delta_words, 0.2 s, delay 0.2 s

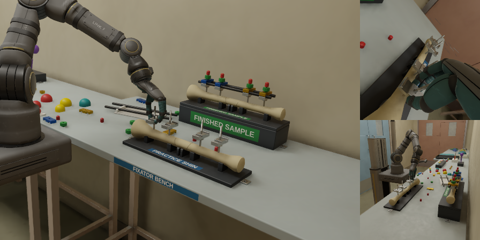R -53 329 1018, -1 100 -2, 75 -1 -66, 18, tips 13 22 104, 20 53 105, 6 53 105. Base. Camera 423, 2 31 95, 100 -7 0

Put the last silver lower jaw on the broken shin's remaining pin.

R up 1 open 9t500495500i500504500m500504500 B500500500
